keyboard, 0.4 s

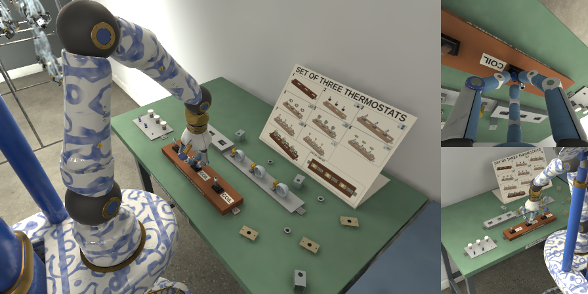R -90 646 695, -9 99 13, -60 -16 78, 17, tips 0 -17 147, 14 8 147, -14 8 147. Base. Camera 1559, -1 65 76, 100 2 0

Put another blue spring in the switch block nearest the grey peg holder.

> a24 r43 w29 k1 z4 thumb 0 -2 0 index 2 1 0 middle -2 1 0
